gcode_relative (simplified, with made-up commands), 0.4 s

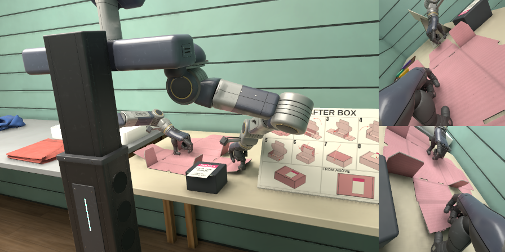R 416 -233 23, 12 6 -99, 73 67 13, 28, tips 16 17 107, 16 76 107, 6 44 74, -10 40 66, -21 39 60. L 532 63 8, -3 -27 -96, 14 95 -27, 28, tips 16 -17 107, 16 -77 108, 6 -44 74, -10 -40 66, -21 -39 60. Base. Camera -767 -640 532, 86 44 -25, 43 -90 -8

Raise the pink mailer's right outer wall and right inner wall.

T1 G91 G1 X4.9 Y9.6 Z-19.3 A0.1 B-2.3 C-1.9 S28.1
T2 G91 G1 X0.0 Y0.0 Z0.0 A0.0 B0.0 C0.0 S35.1
